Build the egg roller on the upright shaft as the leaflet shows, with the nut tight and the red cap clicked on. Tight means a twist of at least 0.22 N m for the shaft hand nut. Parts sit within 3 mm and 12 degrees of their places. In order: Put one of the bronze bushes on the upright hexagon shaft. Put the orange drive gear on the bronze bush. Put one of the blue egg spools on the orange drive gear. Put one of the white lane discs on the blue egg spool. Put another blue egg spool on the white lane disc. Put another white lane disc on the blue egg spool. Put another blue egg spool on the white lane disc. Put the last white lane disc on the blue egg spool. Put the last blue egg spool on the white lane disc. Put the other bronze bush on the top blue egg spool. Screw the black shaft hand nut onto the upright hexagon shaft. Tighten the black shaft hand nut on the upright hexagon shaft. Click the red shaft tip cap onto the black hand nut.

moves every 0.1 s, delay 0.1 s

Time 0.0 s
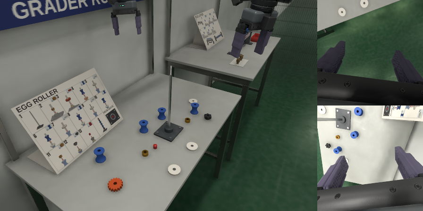C533 R465569508508599487403510523094e526529574 L568562426491600503588507546094e620522500

hold
R504502501 L503494492495507498500
R511504503501499500500 L508485478487517496500
R522508507502498499500 L512478469481524494500
R533513511503497499500 L512476468479527493500
R542517514504496499500 L510476470480528492500
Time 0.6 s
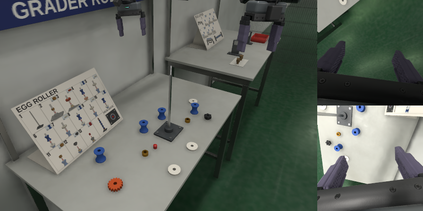C533 R471572510508599489403510521094e529531577 L571555416496599483598507519094e625522497

R547518515504495498500 L509476472481528491500
R547518515504495498500 L507476475481528490500
R548518516504495498500 L505477480482528489500
R548518516504495498500 L503478484483527487500
R548518516505495498500 L501479486483527486500
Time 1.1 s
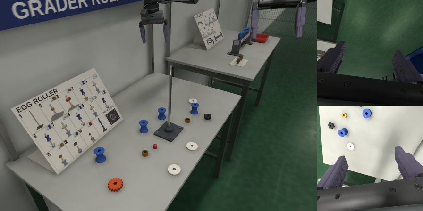C533 R497582519511599498402512513094e541538591 L575542403497587451593484466094e638521489

R547518516505495499500 L500480489484527485500
R547518516504495499500 L499482493485527484500
R548518516504495498500 L498484496485527483500
R548518516504495498500 L497485498486526482500
R547518515504495498500 L496487502486525482500
